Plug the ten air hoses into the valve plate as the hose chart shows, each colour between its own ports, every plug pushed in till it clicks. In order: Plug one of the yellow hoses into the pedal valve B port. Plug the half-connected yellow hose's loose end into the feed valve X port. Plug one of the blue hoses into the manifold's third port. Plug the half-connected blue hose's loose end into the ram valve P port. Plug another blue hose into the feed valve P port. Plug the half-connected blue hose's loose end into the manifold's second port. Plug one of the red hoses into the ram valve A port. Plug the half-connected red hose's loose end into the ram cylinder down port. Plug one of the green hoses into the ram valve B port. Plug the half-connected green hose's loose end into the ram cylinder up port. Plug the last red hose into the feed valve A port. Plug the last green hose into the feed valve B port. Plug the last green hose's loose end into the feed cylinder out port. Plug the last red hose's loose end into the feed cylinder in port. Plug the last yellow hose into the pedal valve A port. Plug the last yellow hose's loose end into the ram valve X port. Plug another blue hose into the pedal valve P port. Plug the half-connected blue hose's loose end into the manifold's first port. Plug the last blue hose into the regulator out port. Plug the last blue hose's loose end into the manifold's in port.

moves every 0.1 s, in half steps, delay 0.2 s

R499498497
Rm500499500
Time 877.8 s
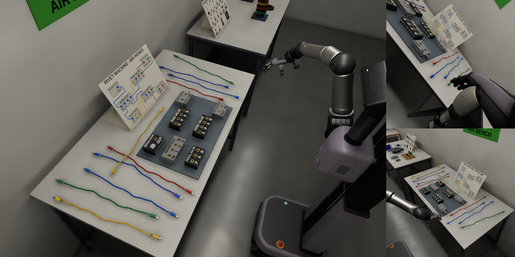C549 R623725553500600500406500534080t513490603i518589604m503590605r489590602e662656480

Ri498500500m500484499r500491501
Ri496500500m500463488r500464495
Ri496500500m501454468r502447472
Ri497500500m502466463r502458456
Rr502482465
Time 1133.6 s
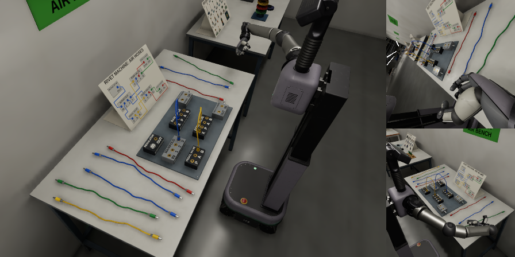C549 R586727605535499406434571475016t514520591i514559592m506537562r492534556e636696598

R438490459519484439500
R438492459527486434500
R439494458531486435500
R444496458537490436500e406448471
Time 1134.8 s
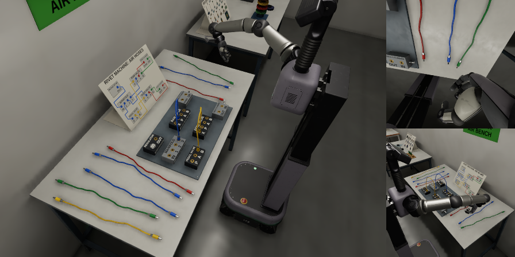C549 R562729588549517415529589535016t514520591i514559592m506537562r492534556e598675585

R489536480568500466500
R495542485571500470500e464486463
R503548488573500473500
R509556492573498478500
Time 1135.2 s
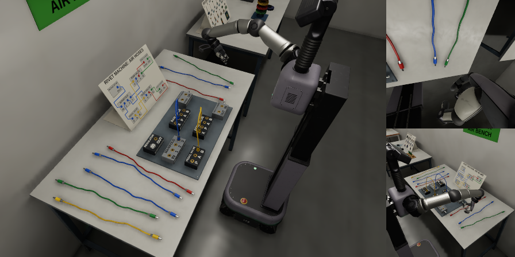C549 R560736585554539426544562565016t514520591i514559592m506537562r492534556e590672578

R517562494572496484500
R525570496567494488500
R532572498562492492500
R538572499554492494500e479508476
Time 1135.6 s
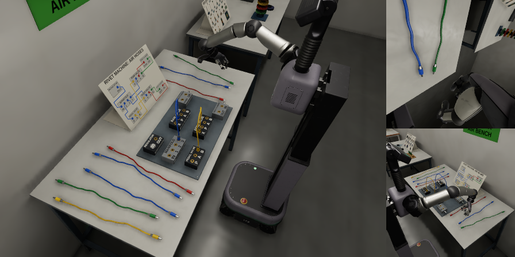C549 R562746585560557444548530583016t514520591i514559592m506537562r492534556e585670572

R540566498545490498500
R539556497533492499500
R531542495523494500500
R519524495
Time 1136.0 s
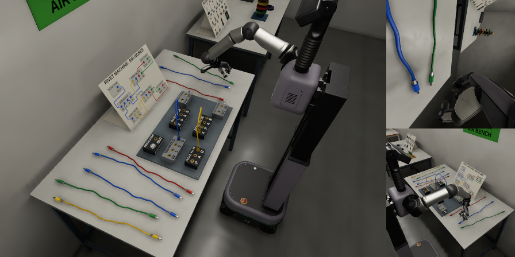C549 R569758586564569465544505590016t514520591i514559592m506537562r492534556e582671568

hold
hold
hold
hold
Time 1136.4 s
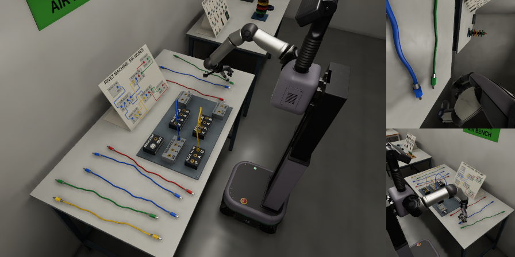C549 R571762586564570469543500590016t514520591i514559592m506537562r492534556e581672567

hold
hold
R502496497
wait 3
R494520490502498501500
R487542483502496504500
R480560479504494505500
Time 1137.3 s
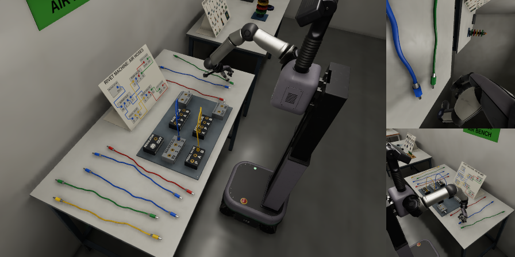C549 R571762586564570470543500591016t514520591i514559592m506537562r492534555e581672567

R478562478503494506500
R484556484
R492548491
R498538496
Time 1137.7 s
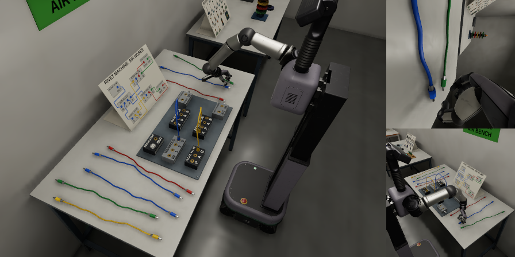C549 R568772583563572473540500592016t514520591i514559592m506537562r492534556e577680564

R501528498e497530501
R501516498e502516504
hold
Ri500499500
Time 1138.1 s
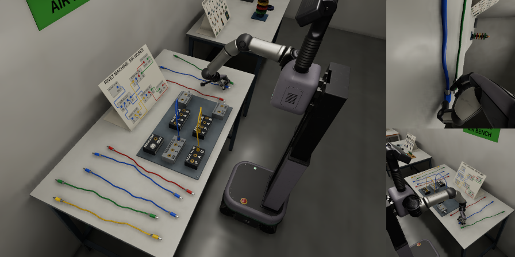C549 R567777582563573473540500592016t514520590i514559592m506537562r492534556e577685563

hold
hold
R502500497t501505500i501495500
R501496498
hold
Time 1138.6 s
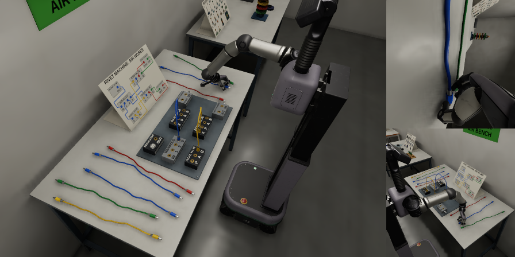C549 R567777582563573473539500592015t514520590i514559591m506537562r492534556e577685564

R501496498i501495500
Ri500495500
Rt500501500i500495500
Rt500502500i500495500
